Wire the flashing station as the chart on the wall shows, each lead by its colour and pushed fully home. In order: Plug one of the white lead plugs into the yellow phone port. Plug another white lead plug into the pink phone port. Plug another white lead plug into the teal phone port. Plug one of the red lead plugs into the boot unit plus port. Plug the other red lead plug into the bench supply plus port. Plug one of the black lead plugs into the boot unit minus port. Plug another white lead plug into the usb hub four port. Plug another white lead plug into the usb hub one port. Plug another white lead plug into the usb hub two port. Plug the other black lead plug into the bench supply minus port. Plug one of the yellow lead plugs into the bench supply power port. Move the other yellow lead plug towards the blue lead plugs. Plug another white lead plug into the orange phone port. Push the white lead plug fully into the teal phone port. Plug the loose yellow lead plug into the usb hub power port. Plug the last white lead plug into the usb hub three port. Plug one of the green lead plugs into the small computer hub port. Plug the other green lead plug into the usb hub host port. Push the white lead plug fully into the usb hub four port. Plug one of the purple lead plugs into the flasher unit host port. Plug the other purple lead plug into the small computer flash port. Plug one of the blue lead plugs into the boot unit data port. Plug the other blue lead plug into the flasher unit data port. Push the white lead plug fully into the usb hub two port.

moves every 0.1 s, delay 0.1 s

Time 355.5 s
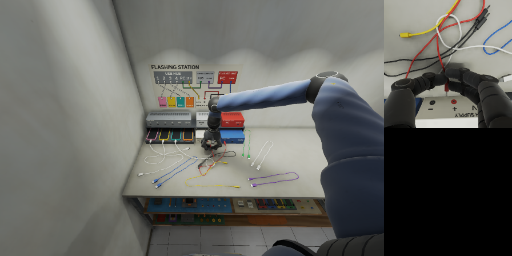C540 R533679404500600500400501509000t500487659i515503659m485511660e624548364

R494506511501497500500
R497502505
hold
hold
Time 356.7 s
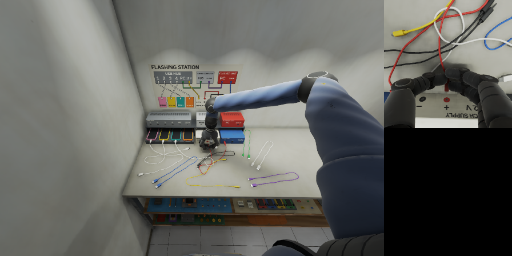C540 R531682408500600500400500503000t500487659i515503659m485511660e618549367

hold
hold
hold
hold
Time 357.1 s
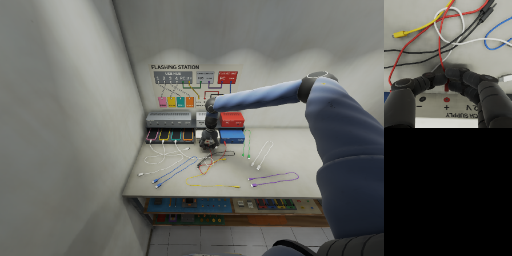C540 R531682408500600500400500503000t500487659i515503659m485511660e618549367

hold
hold
R499499502504498500500
R500500505507497500500
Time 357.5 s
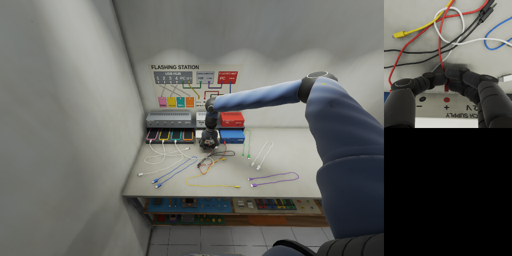C540 R531682408500600501400500503000t500487659i515503659m485511660e618549367

R500501505505498500500
R499501504
R499501504
R499501503
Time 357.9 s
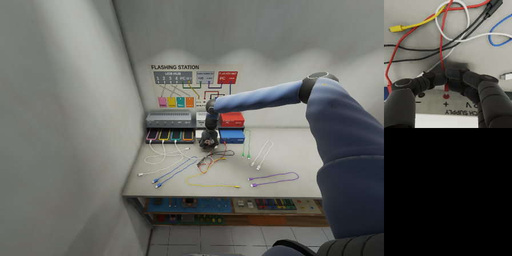C540 R531683411500600507400500500000t500487659i515503659m485511660e619549367

hold
hold
hold
hold
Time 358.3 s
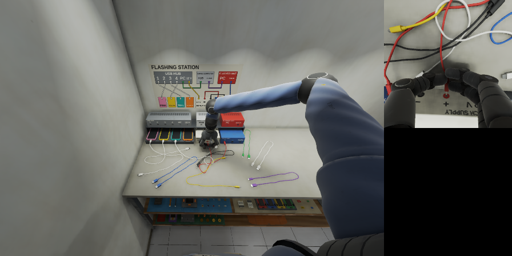C540 R531683412500600507400500500000t500487659i515503659m485511660e619550367

hold
hold
hold
hold
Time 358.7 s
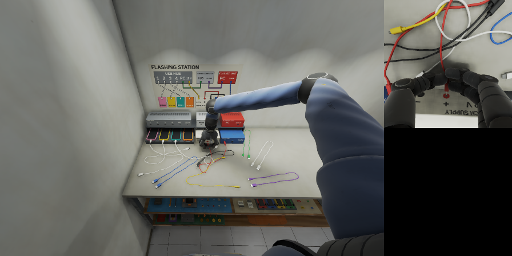C540 R531683412500600507400500500000t500487659i515503659m485511660e619550367

hold
hold
hold
hold
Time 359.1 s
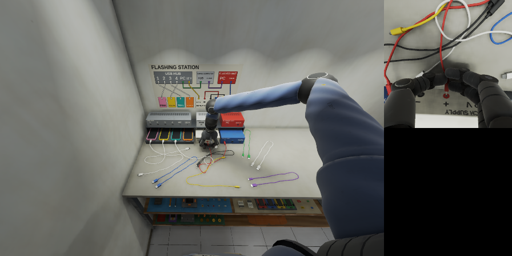C540 R531683412500600507400500500000t500487659i515503659m485511660e619550367

hold
R499498500
R499499501
R499500503
R500501503
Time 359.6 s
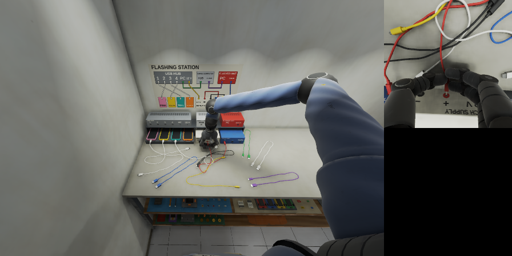C540 R531683412500600507400500500000t500487659i515503659m485511660e618550367

R500501502
R499500501
R499499501
R499499501
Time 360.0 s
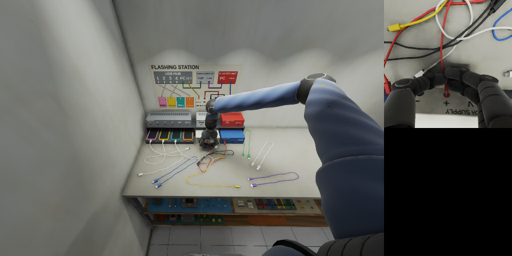C540 R531684413500600507400500500000t500487659i515503659m485511660e618550367

R499498501
R499498501
hold
hold
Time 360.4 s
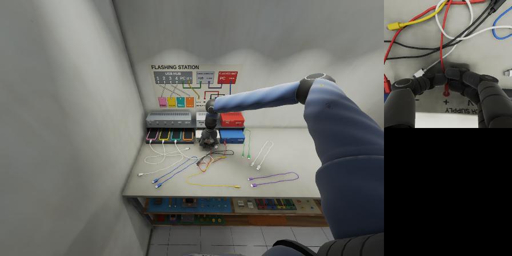C540 R531684414500600507400500500000t500487659i515503659m485511660e618550367

hold
hold
R499498501
R499498503
R499498504
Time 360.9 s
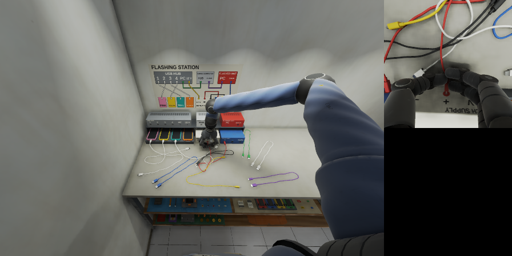C540 R531684415500600507400500500000t500487659i515503659m485511660e617550367

R499498505
R499499504
R499498505
R499498506
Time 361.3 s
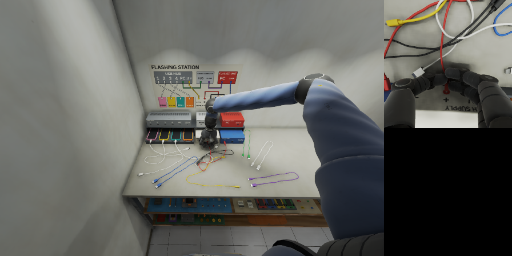C540 R531684416500600507400500500000t500487659i515503659m485511660e617551368

R499498506
R499498507
R499498506
R499498505
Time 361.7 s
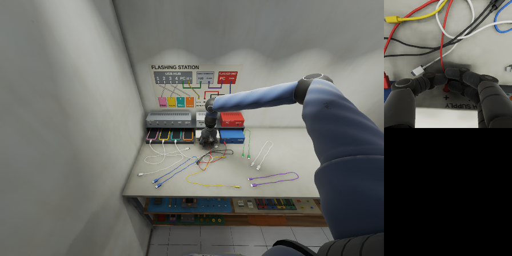C540 R531684417500600507400500500000t500487659i515503659m485511660e616551368

hold
hold
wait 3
R499498502
R499498500t500510494
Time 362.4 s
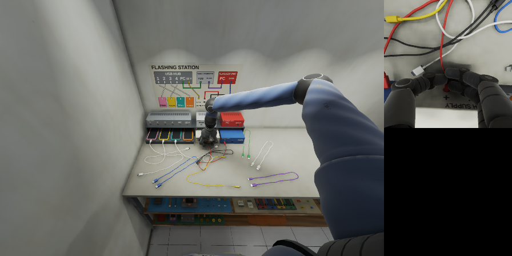C540 R531684418500600507400500500000t500487659i515503659m485511660e616551369

Rt500506496i500499498m500495497
Rt500498498i500509500m500503499
Rt500493500i500515501m500508500
Rt500492501i500515502m500508501
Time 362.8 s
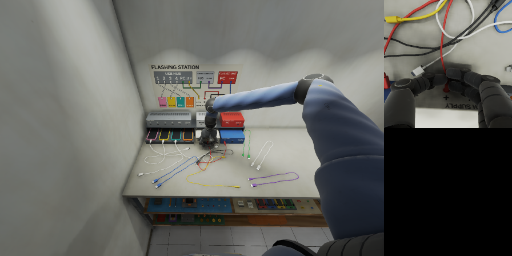C540 R531684417500600507400500500001t500486658i515507659m485512659e617551368

Rt500493501i500510501m500506501
Rt500497500i500504500m500502500
hold
Rt500501500i500499500
hold
